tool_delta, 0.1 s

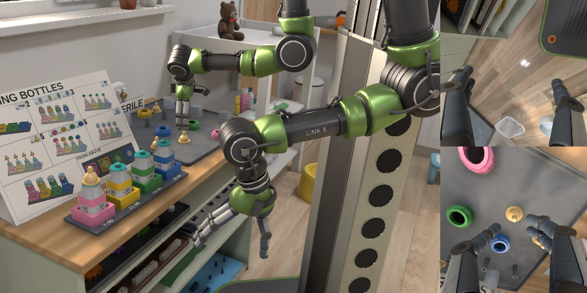R -95 519 1333, 0 100 0, -8 0 -100, 41, tips 0 -30 146, 12 29 147, -12 29 147. L 50 544 711, -30 95 -5, 94 30 16, 126, tips 0 75 145, 12 -74 147, -12 -74 147. Base. Camera 592, 2 41 91, 100 -5 0

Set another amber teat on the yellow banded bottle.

R499501510500499501500t500500500i500500500m500500500 L500500500 B500500500
